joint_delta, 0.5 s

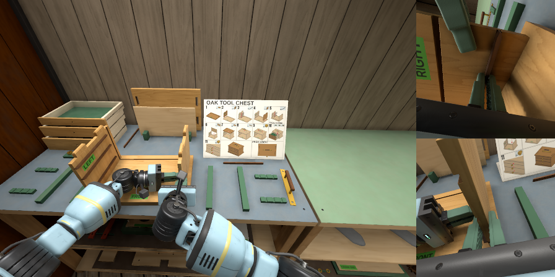R joints 51 -8 -66 84 -29 -78 68, 531 113 104, 91 4 -42, 4 -100 -2, 12. L joints 52 28 -40 61 -53 57 -6, 586 137 68, 28 -95 -17, -1 17 -99, 6. Torso joints 489. Base. Head 2 36. Camera 138 3 589, 81 3 -59, 4 -100 0

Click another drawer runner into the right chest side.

R498505502505503507501488 L500500502501500501493514 B500500500
